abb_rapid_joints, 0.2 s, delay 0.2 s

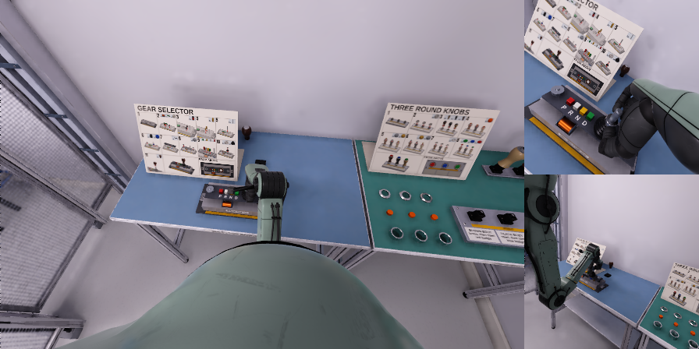R joints -3 0 130 13 -94 3, 515 105 958, -3 20 -98, 99 16 1, 21, tips 23 28 129, 22 84 131, 8 53 86, -13 48 77. Torso joints 677. Base. Camera 102 8 1647, 58 6 -81, 11 -99 0
MoveAbsJ [-3.3,0.3,130.4,13.2,-93.5,3.1], vmax, fine, tool0;
g_MoveTo 21.3;
Set_thumb [22.5,28.2,128.6];
Set_index [22.5,83.9,130.6];
Set_middle [8.2,53.3,86.3];
Set_ring [-13.4,48.4,77.1];
Set_torso [676.7];
Set_base [0.0,0.0,0.0];

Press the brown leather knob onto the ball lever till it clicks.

MoveAbsJ [-3.3,3.8,133.8,13.4,-100.2,4.8], vmax, fine, tool0;
g_MoveTo 20.5;
Set_thumb [22.6,28.1,128.6];
Set_index [22.4,83.8,130.9];
Set_middle [8.2,52.8,89.6];
Set_ring [-13.4,48.2,79.9];
Set_base [0.2,0.0,0.0];
